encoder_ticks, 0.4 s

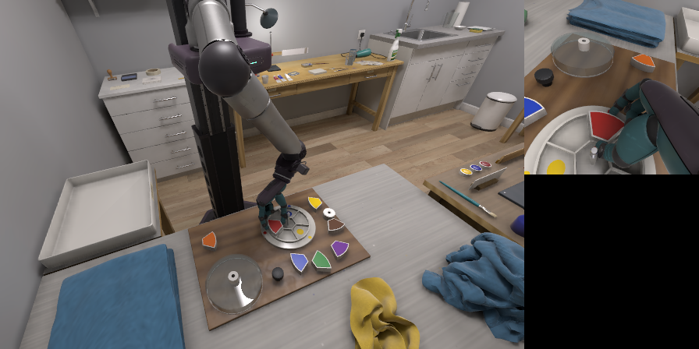R joints 16 103 33 92 52 -80 31, 453 -16 45, 45 -7 -89, -14 -99 0, 26, tips 15 19 124, 15 75 125, 6 45 63, -10 42 56, -22 42 51. Torso joints 950. Base. Camera 849 -267 638, -68 36 -64, 50 87 -3
2230,3225,2421,3100,2638,1134,2403,26,15,19,124,15,75,125,6,45,63,-10,42,56,-22,42,51,950,0,0,2048

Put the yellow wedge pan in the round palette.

2246,3155,2444,3183,2667,1105,2402,34,15,13,124,15,80,125,6,43,70,-10,40,62,-21,40,56,950,0,0,2048
